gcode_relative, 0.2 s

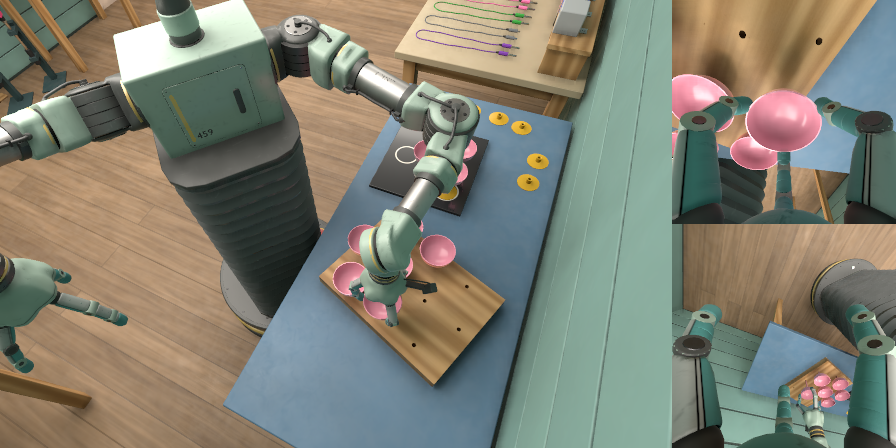R 438 -330 385, 0 0 -100, -57 82 0, 142, tips 0 -82 147, 71 41 147, -71 41 147. L 528 178 125, 0 0 -100, 99 -14 0, 78, tips 0 46 146, 41 -24 146, -41 -24 146. Base. Camera 808 15 952, -52 15 -84, 39 92 -8

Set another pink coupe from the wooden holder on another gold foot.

T2 G91 G1 X-0.3 Y-0.3 Z39.8 A0.0 B0.0 C0.0 S63.0
